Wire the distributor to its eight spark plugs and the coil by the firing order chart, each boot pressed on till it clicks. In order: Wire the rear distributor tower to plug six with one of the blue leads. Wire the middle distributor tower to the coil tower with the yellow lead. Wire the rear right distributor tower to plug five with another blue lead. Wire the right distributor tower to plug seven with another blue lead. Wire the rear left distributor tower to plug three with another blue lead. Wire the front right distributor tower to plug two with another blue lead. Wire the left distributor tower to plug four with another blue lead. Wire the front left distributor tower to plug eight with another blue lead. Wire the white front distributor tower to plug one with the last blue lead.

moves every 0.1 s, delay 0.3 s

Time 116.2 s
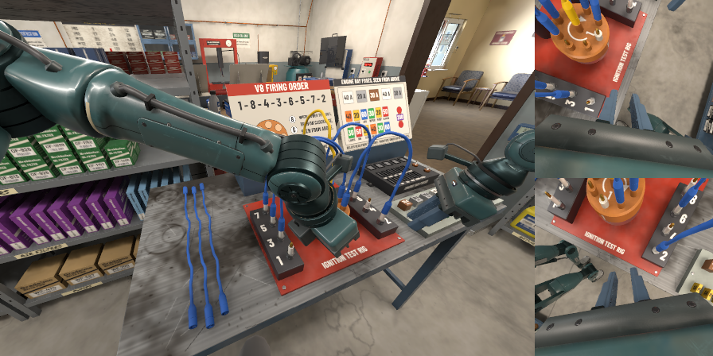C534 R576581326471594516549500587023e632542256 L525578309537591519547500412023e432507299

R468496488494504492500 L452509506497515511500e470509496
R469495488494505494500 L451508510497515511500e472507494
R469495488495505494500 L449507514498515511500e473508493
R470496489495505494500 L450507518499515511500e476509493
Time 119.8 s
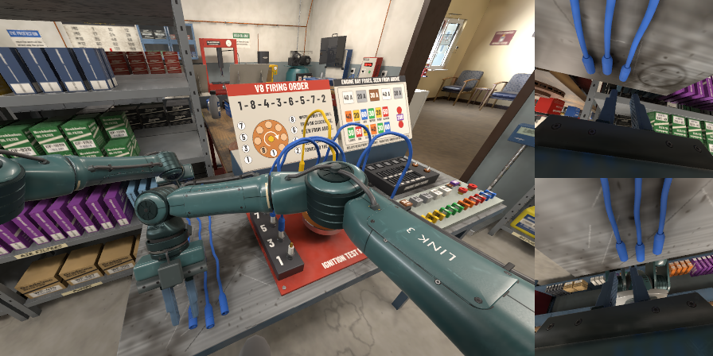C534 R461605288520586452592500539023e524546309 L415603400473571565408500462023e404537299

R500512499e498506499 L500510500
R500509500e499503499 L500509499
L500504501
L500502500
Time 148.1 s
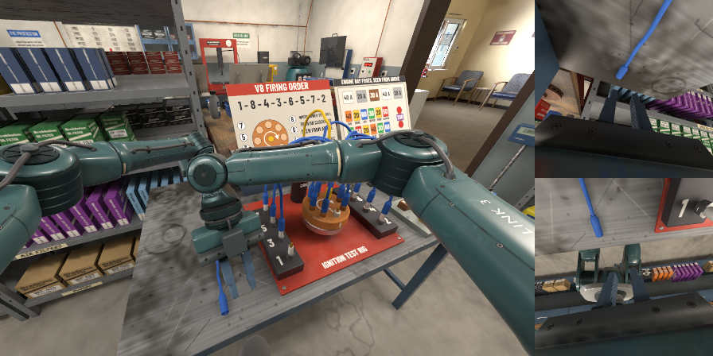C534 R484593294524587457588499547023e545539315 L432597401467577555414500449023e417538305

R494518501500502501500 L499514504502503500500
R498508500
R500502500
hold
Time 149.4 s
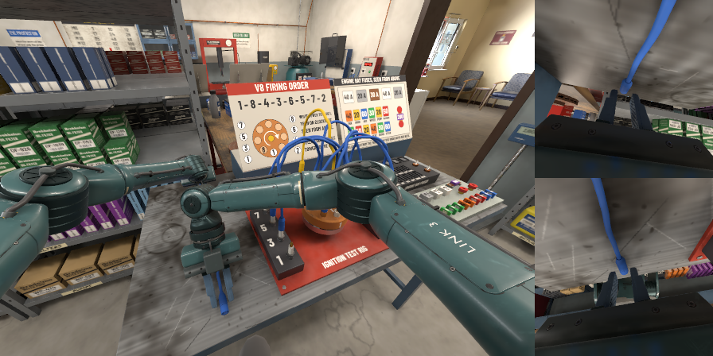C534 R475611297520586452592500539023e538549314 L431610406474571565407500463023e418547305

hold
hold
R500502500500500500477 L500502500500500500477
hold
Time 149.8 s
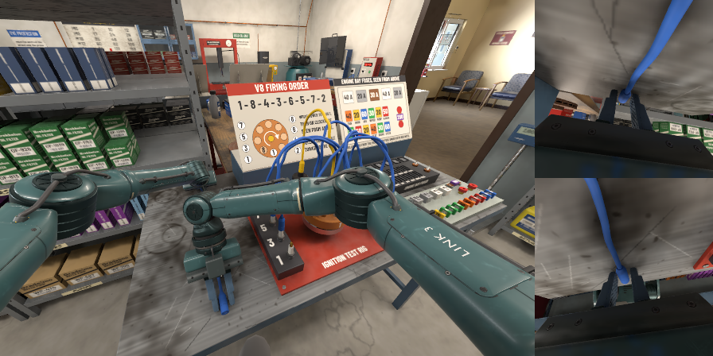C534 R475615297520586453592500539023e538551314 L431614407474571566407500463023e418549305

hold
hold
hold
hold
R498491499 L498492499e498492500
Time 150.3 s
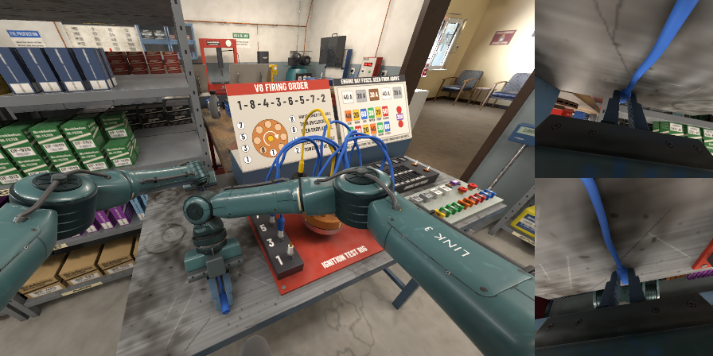C534 R476615298521586453592499539014e537551314 L432614407474570566407500463015e418549305

R499479499501500501500 L498481498499499500500e496485500
R506467502505499502500 L500474495496496498500e497482500
R513461504508498503500 L503477489493492496500
R517463507511498505500 L505485484490489495500
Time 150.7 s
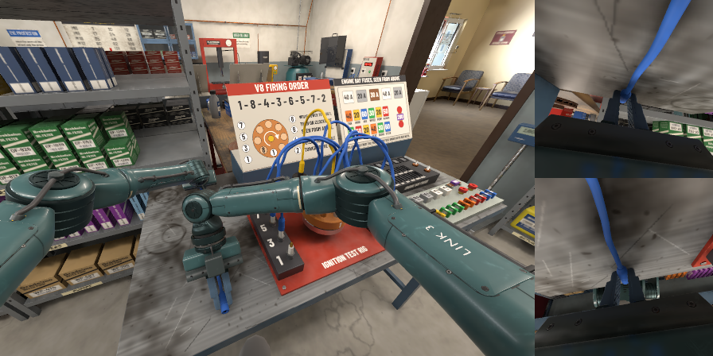C534 R476611297520586453592500539014e539548314 L431610406473571565407499463014e418546305

R520469508513498506500e531468501 L504493481488488494500
R521474509513498506500 L504497480488487493500
R521477509513497506500 L504499480488486493500
R521480509513497506500 L504499482489486492500
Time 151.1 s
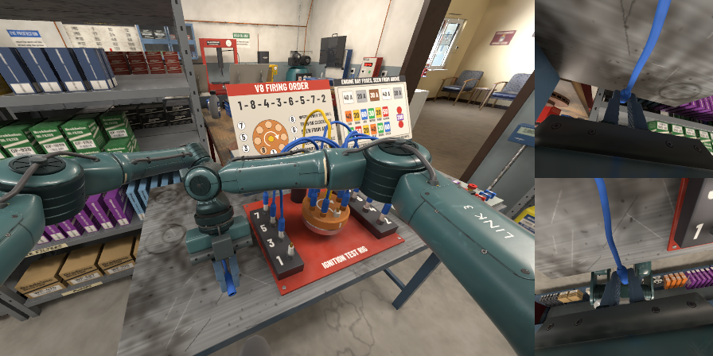C534 R483595300514594469591500542014e550535315 L433603400470581550414500449014e418541305

R522482508513497506500 L505499482490486491500
R522484508512497506500 L505498483491486491500
R523485509512497505500 L505497484491486491500
R523488509511497505500 L505496485491486491500
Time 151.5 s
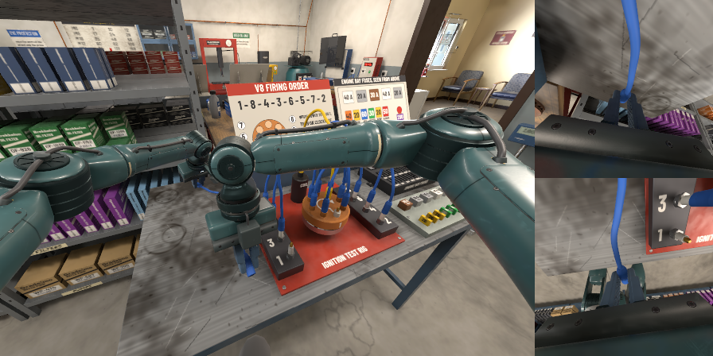C534 R492586304505599489589500546014e565526314 L435602391473591530427500432014e421540306

R524490509511497506500 L506494484492486491500
R525492509510496506500 L508492484494485491500
R525494509509496505500 L510491484494485490500
R525496509508497504500e535500483 L512491484495485490500e493493499
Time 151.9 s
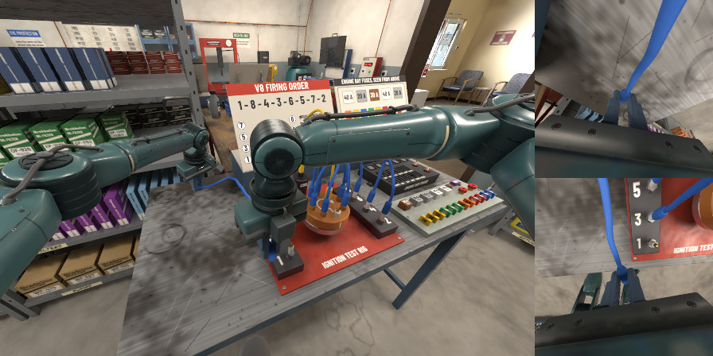C534 R502580309496600506587500550014e580522309 L437601384482597512443500418014e422540306

R526498510508496504500 L515491483496484491500
R527499510507496504500 L520490479496484491500
R527499510506497504500 L524490477497484490500
R527499511505497503500 L528492473498484490500
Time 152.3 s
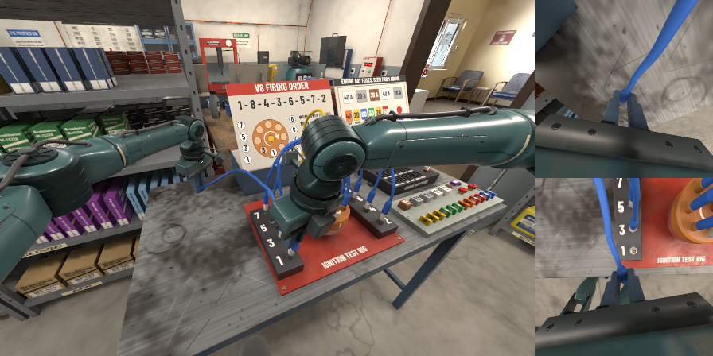C534 R514578313488597519583500555014e597523302 L443597377494600502464500407014e419538305

R528498512505497503500 L533493469498484490500
R528497511505497503500 L538493466498484490500e482497492
R527497511505497503500 L541493463499484490500e484494492
R525497511505498503500 L541493462500485490500
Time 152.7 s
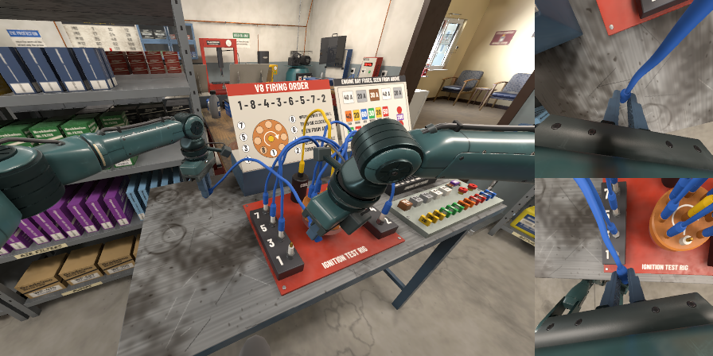C534 R526578318481595526580500560014e611529291 L455593365509600500489501401014e410537302

R523496511506499504500 L541494463500486489500
R521495511507498505500 L541493463501486488500
R521494510508498506500 L541493463501486488500
R519494510510499508500 L538491465502487487500
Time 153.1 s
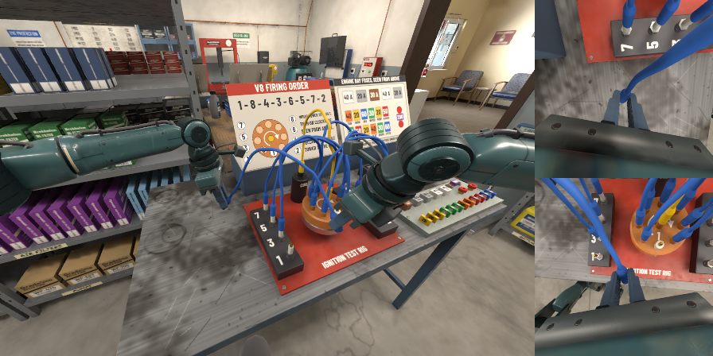C534 R536576322476592531578500562014e620532282 L471590351521598503509501400014e404535299

R516494510511499509500 L535490467503487486500e493496495
R514494509513498510500 L532490470505488486500
R512495509514498511500 L530489473506489486500
R509496510514499512500 L528490476506490486500
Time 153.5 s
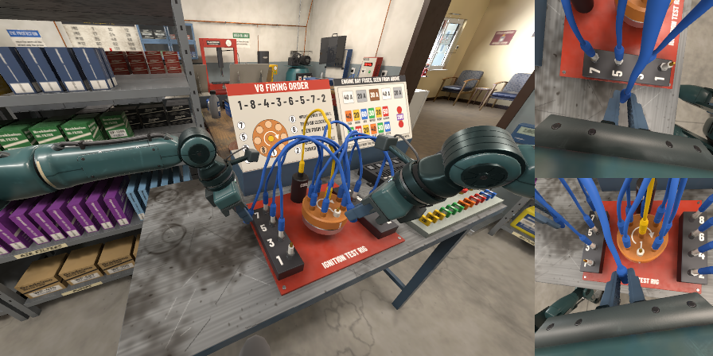C534 R545574328463582544576500565014e630539264 L490586333540591514533500406014e399535295

R504499514514499512500 L527493480506490486500
R496506519512499511500 L527500487505492488500
R489511524510499509500 L526507493504494490500
R486513523506499505500 L521510500503496494500
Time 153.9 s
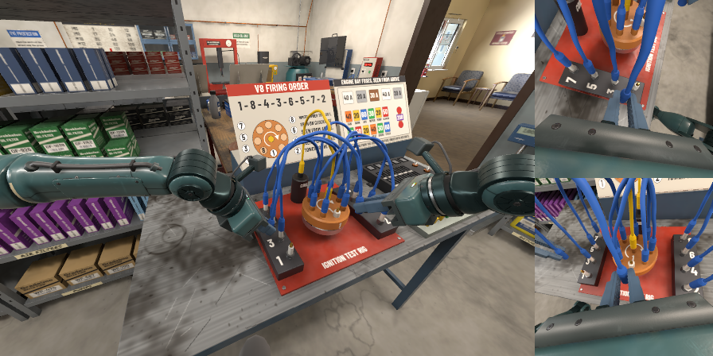C534 R549573333448563558575500567014e633543250 L503582322554578531548501412014e399535295

R486512517503500502500 L514510503
R492507508501500501500 L506506503
R497502502
R499500500
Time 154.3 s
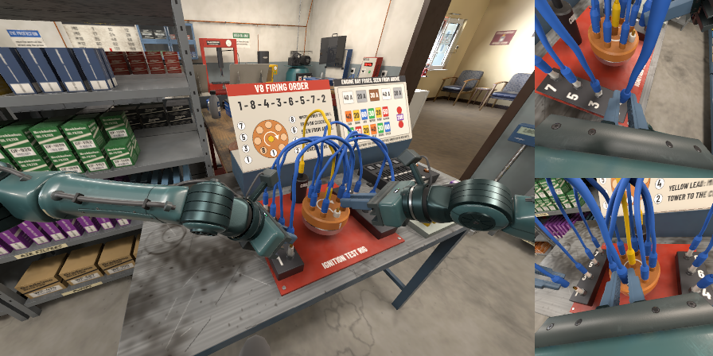C534 R543578342442551563574499567014e632544257 L513586321559571537553500415014e405541299

hold
hold
L500500500
R500500500
R501501500
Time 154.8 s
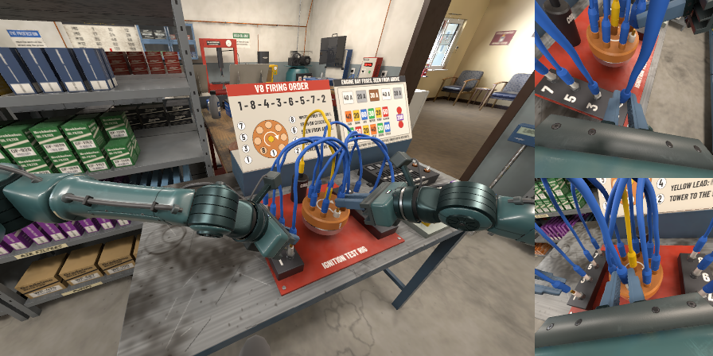C534 R543579343442551563574500568014e632544258 L513586321559571537553500415014e405542300

hold
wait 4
R501503501 L500504501e499500500
R501506502 L500507502e499502500
R501507502e500499502 L500507501500499499500e500503499
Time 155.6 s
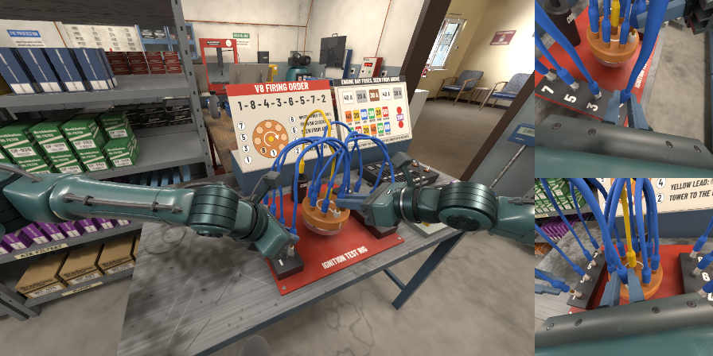C534 R543579343442551563574500568014e632544258 L513586321559571537553500415014e405542300

R500506501 L500506500e499504500
R500507500 L500508500
R500511500 L500510500
R500513500 L500512500
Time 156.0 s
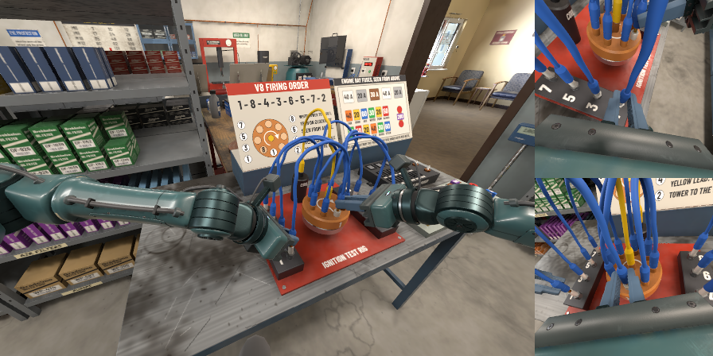C534 R543581343442551563574500568014e631544258 L513589322560571538554499416014e405543300

R500515500 L500515500
R500514500 L500514501
L500510501
R499505500 L500505501
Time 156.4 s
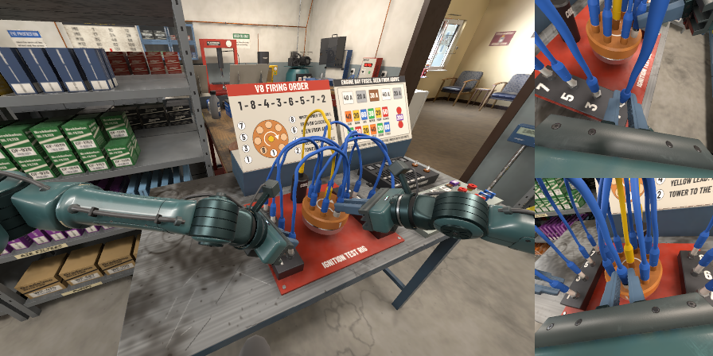C534 R544584344442549565574499568014e632545259 L513591322561569539554500416014e405546300

R499500500 L500500501
R499499500 L500499500499500502500
hold
hold
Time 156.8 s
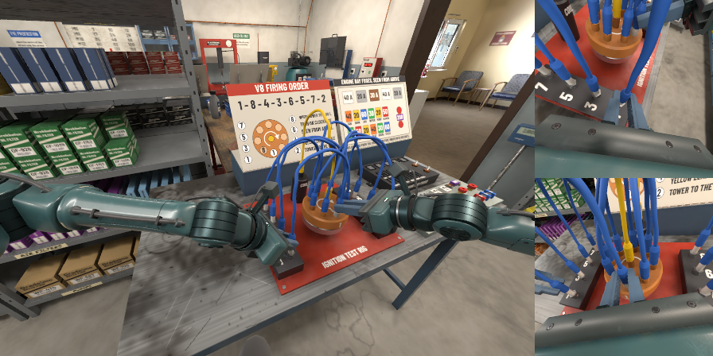C534 R543584343442550564574499567014e631545258 L513591322561570538554499416014e405545300

R499499500500500500510 L500499500500500500510
R499499500500500500509 L500499500500500500509
hold
R501500500
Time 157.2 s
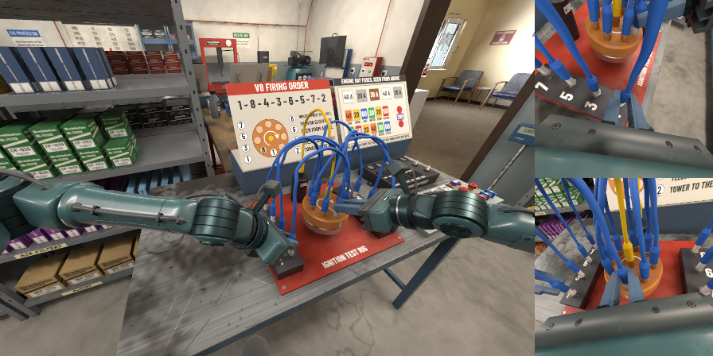C534 R543584343442551563574500568019e631545259 L513591322559571538554500416016e405544300

R505496496 L496496498
R512490488 L490489494
R519483479 L484481490
R524478471 L479474486
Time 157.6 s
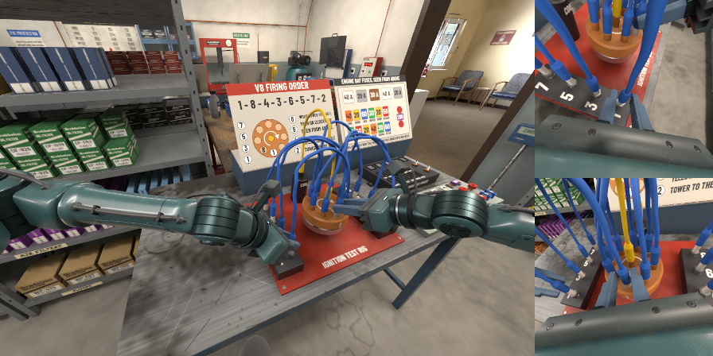C534 R544583342442552563574500567023e632544257 L512590321559571538554500416023e405544299

R524481472498500498537 L478476487500500500537
R520492480493500494500 L483484492e482488487
R515502489489499491500e500500497 L489493497e488491491
R511508494488499489500 L493499500
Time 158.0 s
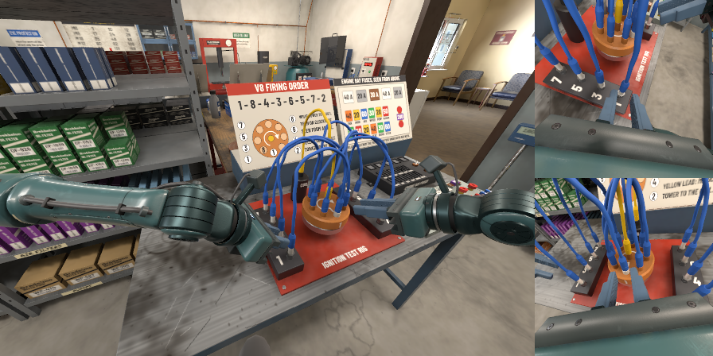C534 R554575332443553563574500567028e634544239 L504580316560571538554500416024e396538294

R509509496487499489500 L494502501
R509508497487499489500 L494503502
R509504497488500489500 L492505503
R509495496490500491500 L486506504
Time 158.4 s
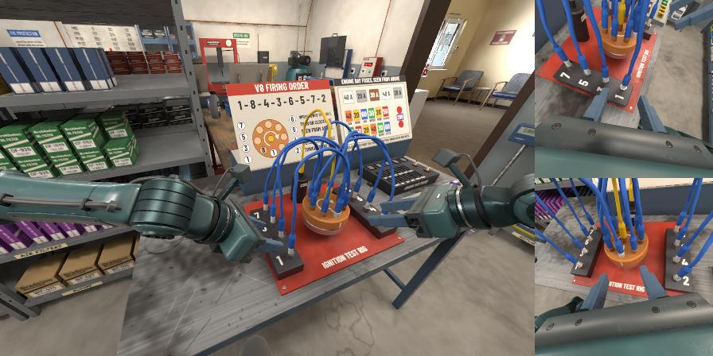C534 R560577328452571551573500568060e634544241 L500579316559571538554500416060e392536290

R507480496496500496500 L480506504500501500500
R504466497504501503500 L476506503
R506462496 L474506503500500500500
R510467493498500498500 L472508504
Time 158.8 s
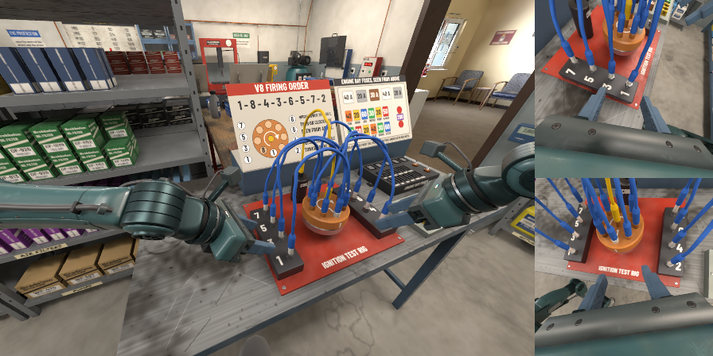C534 R563574326461583541573500568060e633542247 L494581317560571538553500415060e387538285

R510473494495500496500 L473508505
R506477496 L479506504
R504484497 L487504502
R502493499 L495502500
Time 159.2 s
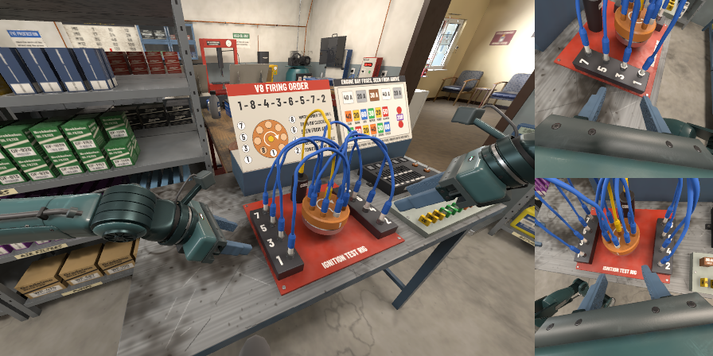C534 R567559324462583542574500568060e634541247 L482585319560571538553500415060e378540275

L499501500500499500500
hold
hold
hold
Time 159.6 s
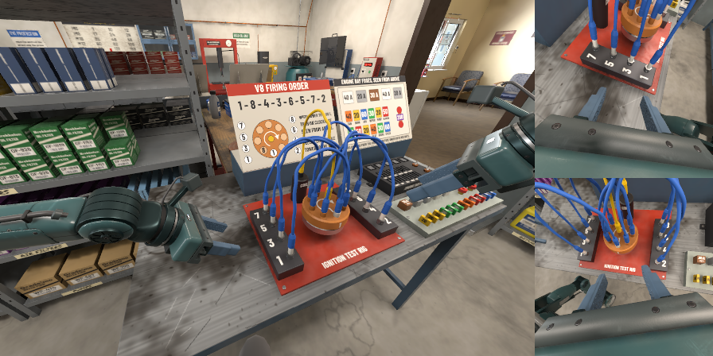C534 R568554324462583541574500568060e633541248 L479586319560571538553500415060e375541271

hold
hold
hold
hold
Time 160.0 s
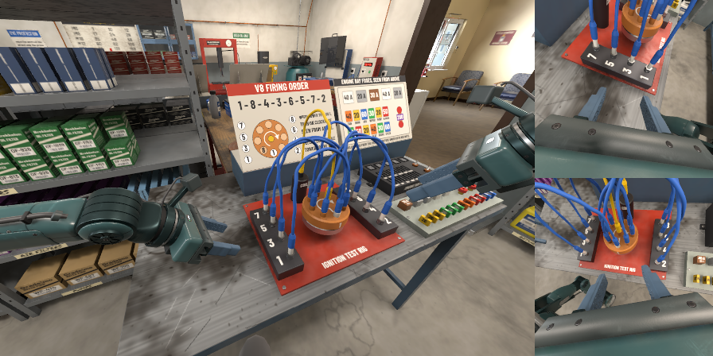C534 R568554324462583541574500568060e633541248 L479586319560571538554500416060e375541271

hold
hold
hold
hold
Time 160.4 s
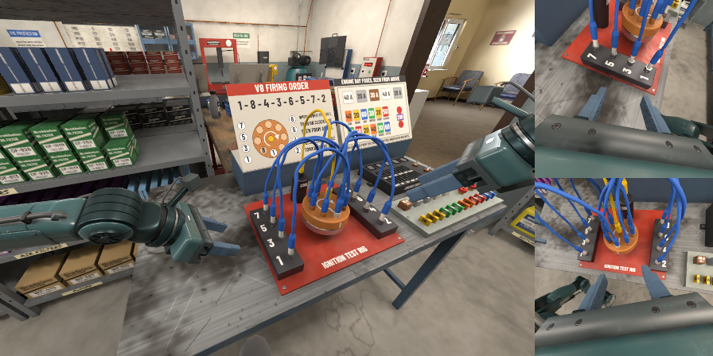C534 R568555324462583541574500568060e633541248 L479586319560571538554500416060e376541271

done
